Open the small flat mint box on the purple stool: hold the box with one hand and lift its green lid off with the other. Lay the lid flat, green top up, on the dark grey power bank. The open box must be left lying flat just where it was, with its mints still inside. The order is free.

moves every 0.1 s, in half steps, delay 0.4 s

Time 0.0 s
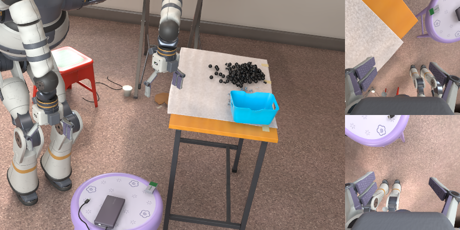C534 R424743564500600500423500437120e402622576 L513716615500600500423500436120e509633678

hold
R500502500 L500498500
R500508500e504508501 Le499504502
R499516502e506516502 L500498500e501508504
R499524502e508522503 Le500514506
R500530500e508528503 Le500516506
R498536499e508534501 Le499520508
R500538500e508536501 L500498500e499522508
R500540500e508538501 Le499524508
R500542500e508540501 Le500526506
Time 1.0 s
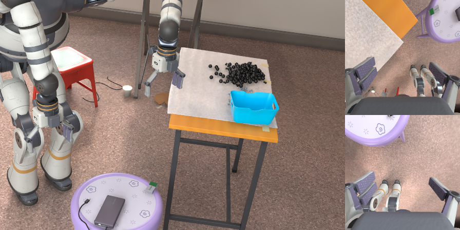C534 R424747564500600500423500437120e404627576 L513716615500600500423500436120e510636679

R500542500e507540498 Le500528506
R503538499e507536498 Le501526504
R503536499e506534500 Le501524504
R500530500e506530500 L500502500e499522502
R500526500e506524500 Le499518502
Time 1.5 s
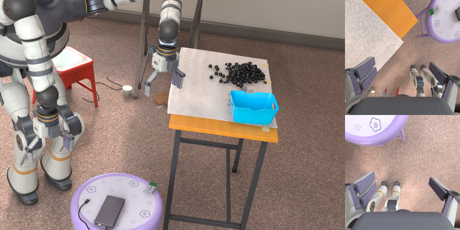C534 R424757564500600500423500437120e406637576 L513716615500600500423500436120e510642681

R501518498e504516501 L500502500e500514500
hold
hold
hold
hold
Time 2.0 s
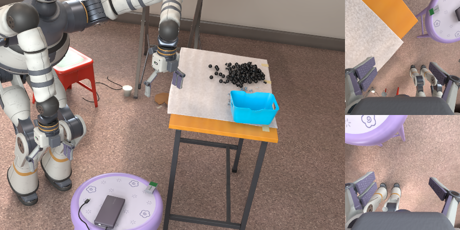C534 R424765564500600500423500437120e407644576 L513716615500600500423500436120e510647682

hold
hold
R501508534516498501460 L500496483498500499460e503508486
R500514568534498505460 L497490465498498499460e503512473
R500514597549498506460 L496488452499496497460e500512462
R503504613559496506500 L496486446497496497500e501516456
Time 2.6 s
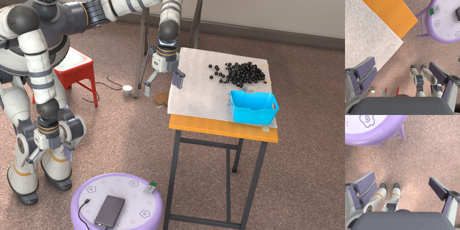C534 R424766564500600500423500437120e407644576 L513716615500600500423500436120e510647682

R505492620566496504460 L498484440493496495460e499518453
R507478619566498504460 L498486434494494494480e493512453
R509462613568500505462 L496488427492490493500
R512450606569500503500 L496488420490488492500
R514438594570500501500 L495494418487488489500
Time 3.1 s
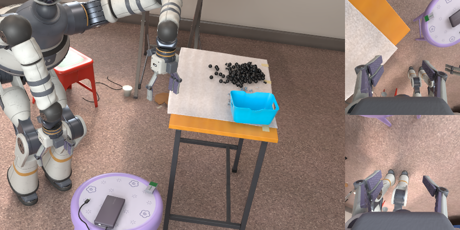C534 R425768585496593535424520438079e400653563 L512713605502600498424500435080e510651672

R516428582570502499500 L495500416486486487500
R521418569570504499500 L497510418484482484500
R523412555569504496500 L498520419485480482500
R528406541570506494500 L500534426484480480500e472514446
R529402527570506494500 L500546432483478477500e475520451
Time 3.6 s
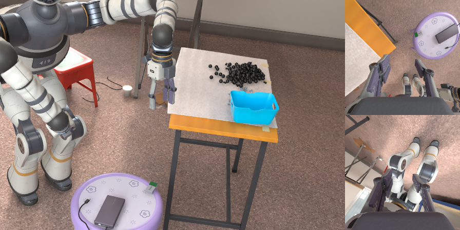C534 R428756612493559581424549458042e393669554 L510710586509599491431500428063e504651656

R531402509570508493500 L500560445484478478500e478526459
R534402495569510490500 L501568456486480478500
R534406480567512489500 L501574466488484481500
R535408468567514489500 L500580475489486483500
R533416452566516487500 L501582484492488487500
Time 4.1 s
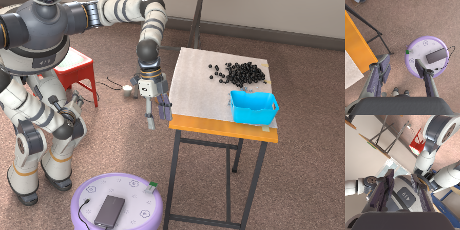C534 R434732623497504600425567496042e389684551 L510718567527595483445501416063e496655642

R534422440567520485500 L502580488494490487500
R531430428565522484500 L501578492495492490500
R527440421563524484500 L502574494496494492500
R524452411561528483500 L503570499498496495500
R520464405560530480500 L502562501497498497500
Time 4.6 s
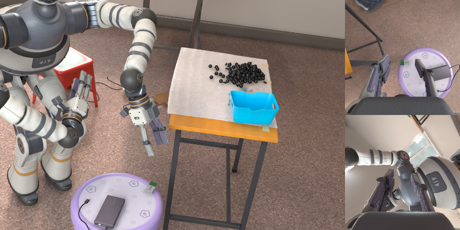C534 R444708613506444583437562546042e388699553 L510740559544588480458501409063e490664633

R515476402558534480500e494564530 L499554502
R509486401555536481500e487576538 L499548502
R502498401555538481500e484580545 L500542500
R497506406551540482500e491576552 L500534500
R495514418544540483500e494566553 L501528503
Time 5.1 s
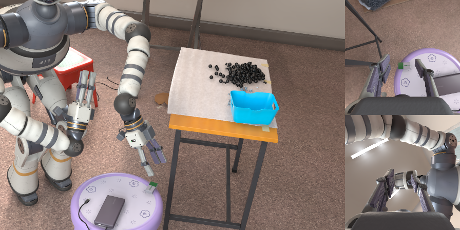C534 R449696591508410543462537585042e387712558 L510757558548585480461500408063e487674629

R493518436534534488500e498550548 L502520501
R494514462522522493500
R497506484511510498500 L500504500
hold
hold
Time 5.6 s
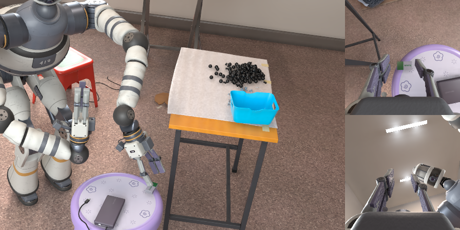C534 R448697570502400507493507600042e386729570 L510765559548585479461500408063e486680627

hold
L495510496500500500492
L491520490
L490524492
L495520496
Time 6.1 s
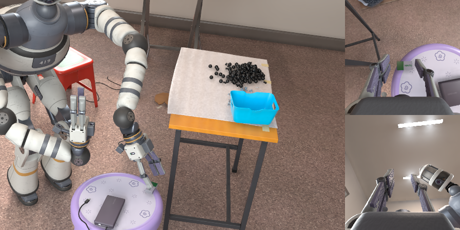C534 R448698567500400500500500600042e385730572 L510766559548585479461500408063e486680627

L498514499
L498508499
L501504498
L500502500500500500485
hold
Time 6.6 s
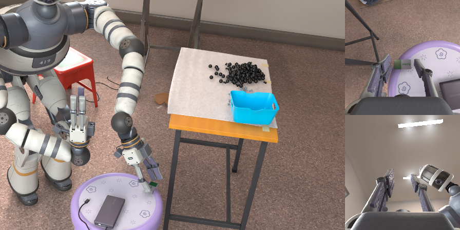C534 R448698567500400500500500600042e385730572 L509770557548585480461500408055e483685626

L499500502
hold
L502500501500500500492
hold
hold
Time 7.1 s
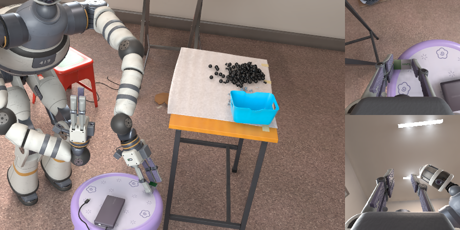C534 R448698567500400500500500600042e385730572 L508771557548585480461500408046e483685626

hold
L498486499
L498470499
L500450500500504500500
L497436501500510500500e524452515
L496418501500516500500
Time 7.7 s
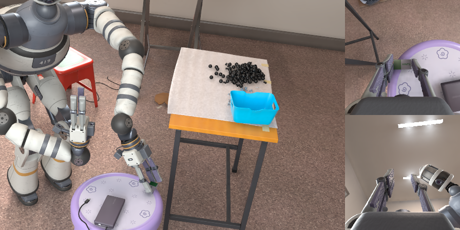C534 R448698567500400500500500600042e385730572 L509770557548585479461500408045e483684626

L491406501502522501500
L485396501502528501500
L480390504502532501500
L473388503500536500500e523424550
L469392504502538501500e522434554
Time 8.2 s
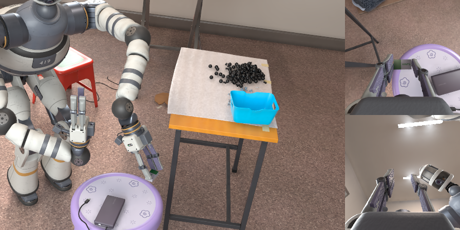C534 R448698567500400500500500600042e385730572 L507752558546585474451500413045e489670631

L465398503502540501500e517446548
L461400503502540501500e511450546
L458404506499540502500e510454546
L453408507499540502500e515472543
L445410506500540500500e524496536
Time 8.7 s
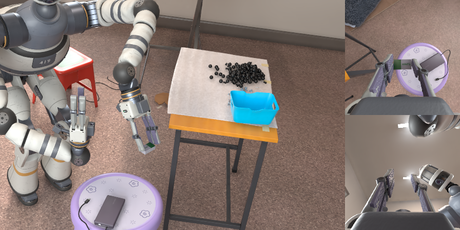C534 R448698567500400500500500600042e386730572 L500725559536585461426500432045e494651642

L440414509502540501500e522506527
L433414511502538501500e517508519
L423420514502538501500e510508508
L415428513500538500500e502502501
L406438514499536502500e491492495
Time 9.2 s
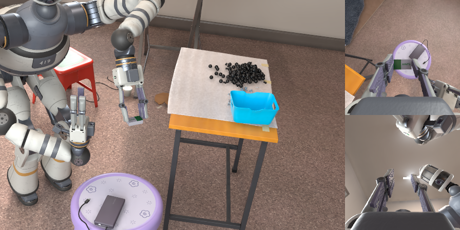C534 R448698567500400500500500600042e385730572 L488701561521585451408500461045e498645652

L399452516500530500500e489500483
L399466518500526500500e484498478
L406482516501518503500
L419496514501512503500e481498476
L444514508e491514476
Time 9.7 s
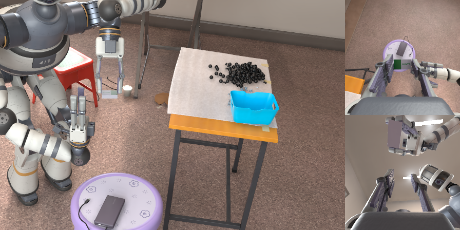C534 R448698567500400500500500600042e385731572 L463683565504585447400501493045e498645652

L471524505e500520483
L489518502
hold
hold
hold
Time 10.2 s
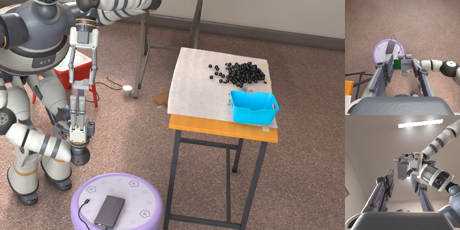C534 R448698567500400500500500600042e385730572 L448684568500585447400500500045e494646647

hold
L501508498
R501500503 L499516496
L499518497
L500512500
L500508500
R500500500500500500474 L500504500500498500500
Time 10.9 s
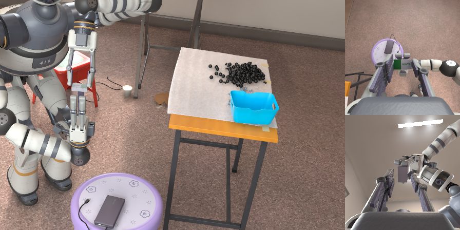C534 R448698567500400500500500600042e385731572 L448686568500585447400500500045e495647646

L500502500
R499500497
hold
hold
hold
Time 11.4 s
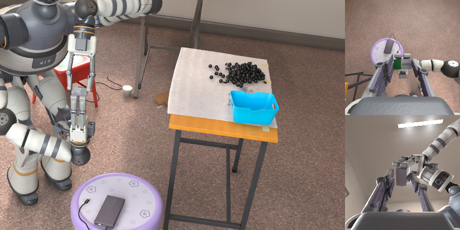C534 R448698567500400500500500600042e385731572 L448688568500585447400500500045e495647646

L501492498
L501484498
L501476498
L500470500498500499500
R499510502 L500464500
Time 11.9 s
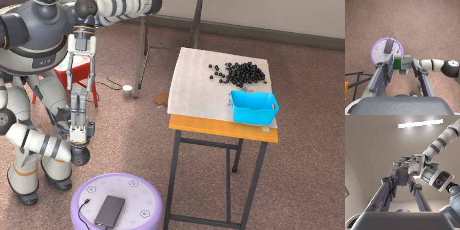C534 R448698567500400500500500600025e385731572 L448688568500585448400500500045e495647646

L500460500
L499468502e497494501
L499494502e499502496
hold
hold
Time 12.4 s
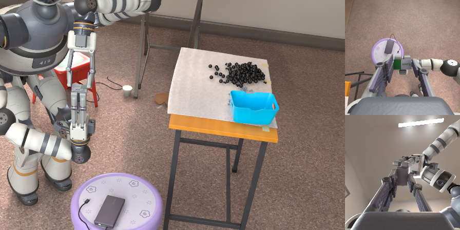C534 R448698567500400500500500600025e385731571 L448681568500585447400500500045e493645647

hold
hold
L501488498
L507476492
L522478474501502498500
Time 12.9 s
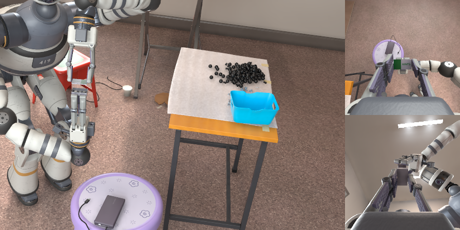C534 R448698567500400500500500600025e386730572 L448681568500585447400500500045e493645646

L538494452
L551516437499504497500e498528476
L558534431497506497500e502542471
L558556431497506497500
L554572436498508495500
L547584442498508495500
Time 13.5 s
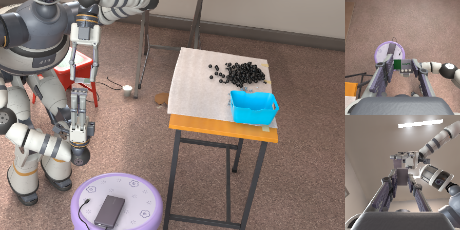C534 R448698567500400500500500600025e386730572 L455679559500586448400501502045e492646643

L543590449498510495500
L536596457498510495500e503558478
L532600462498510493500e501564479
L529604466498510493500
L525604471498510495500
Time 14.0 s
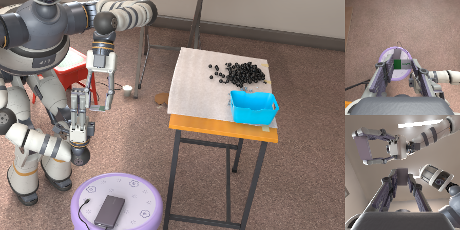C534 R448698567500400500500500600025e386730572 L466695545499585448400504509045e491658636

L521608476498508495500
L518610479498508495500
L515610482499510496500e488568487
L514610484499510496500e483570488
L511610487498508495500e481566489
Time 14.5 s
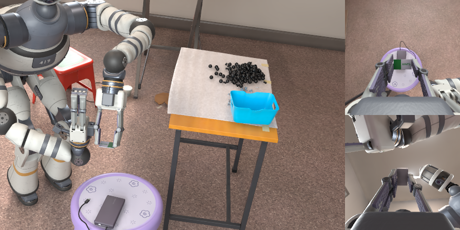C534 R448698567500400500500500600025e386730572 L474720536497585447402508518045e490673631

L508604490e475560491
L504592495499504497500
L503580497
L501564498
L500550500
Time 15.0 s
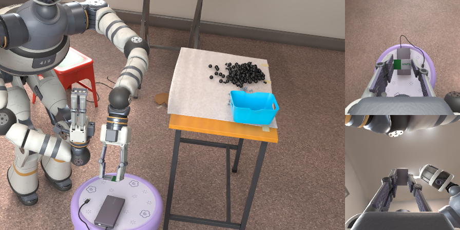C534 R448698567500400500500500600025e385730572 L477750531496585447404512525045e485690628

L500528500
L500510500
hold
hold
hold
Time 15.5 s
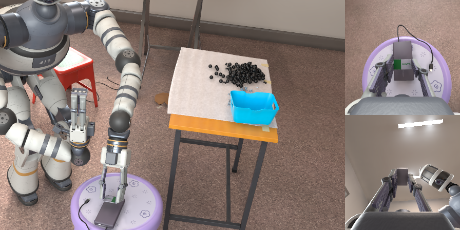C534 R448698567500400500500500600025e386730572 L478765531496585447404512527045e480698626

L500508500
L500514500498502499500
L500514500
L502510501
L500506500
L500504500500500500510
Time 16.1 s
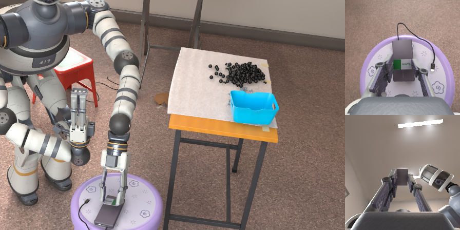C534 R448698567500400500500500600025e386730572 L478767531496584447405513527045e479699626

hold
hold
hold
hold
hold
